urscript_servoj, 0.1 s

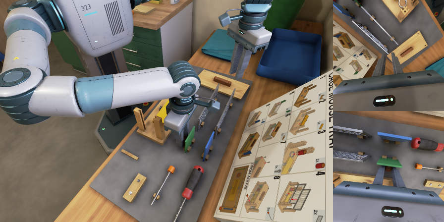R joints 89 18 -94 84 -91 86 -135, 656 -45 835, 0 0 -100, 36 -93 0, 25. L joints 114 36 -114 94 -71 81 -55, 640 229 963, -1 0 -100, -96 28 1, 22. Torso joints 618. Base. Camera 904 -270 1362, -55 38 -75, 63 78 -7
servoj([1.5469, 0.3130, -1.6333, 1.4703, -1.5871, 1.4979, -2.3513]) # right
rq_move(205) # right
servoj([1.9969, 0.6357, -1.9892, 1.6387, -1.2360, 1.4080, -0.9550]) # left
rq_move(211) # left
set_torso([0.618])
set_base([0.000, 0.000, 0.0000])

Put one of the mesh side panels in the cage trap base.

servoj([1.5494, 0.3129, -1.6321, 1.4711, -1.5845, 1.5011, -2.3419]) # right
rq_move(215) # right
servoj([1.9455, 0.4859, -2.0385, 1.5300, -1.2179, 1.3108, -0.4664]) # left
set_base([0.000, 0.000, 0.0003])
